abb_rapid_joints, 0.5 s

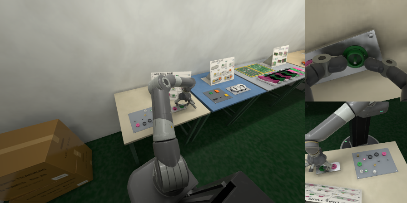R joints 20 62 -54 80 31 76 19, 467 -507 27, 0 0 -100, -53 -85 0, 26, tips 0 -26 158, 30 123 158, 0 23 160, -30 123 158. Torso joints 724. Camera 10 114 777, 62 -37 -70, -52 -86 0
MoveAbsJ [19.9,62.0,-53.8,79.8,31.1,75.9,19.0], vmax, fine, tool0;
g_MoveTo 25.8;
Set_thumb [0.0,-25.9,157.6];
Set_index [30.3,123.3,158.0];
Set_middle [0.0,23.2,160.4];
Set_ring [-30.3,123.4,158.0];
Set_torso [724.1];

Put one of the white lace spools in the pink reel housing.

MoveAbsJ [17.2,55.7,-54.3,86.4,33.8,70.9,16.1], vmax, fine, tool0;
Set_thumb [0.0,-26.2,157.6];
Set_index [30.3,123.7,157.5];
Set_middle [0.0,22.8,160.3];
Set_ring [-30.3,123.7,157.4];
